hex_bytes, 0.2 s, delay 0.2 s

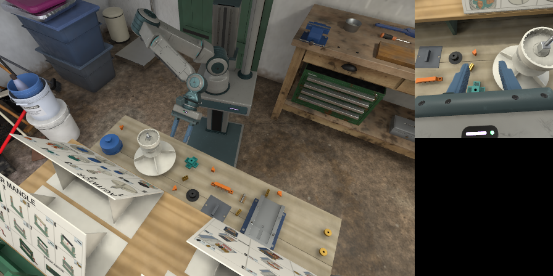R -103 751 552, -33 69 -65, -89 0 45, 50. Camera 956, 1 81 59, 100 -2 0

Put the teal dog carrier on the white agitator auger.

6577699367AB7C584C8C5
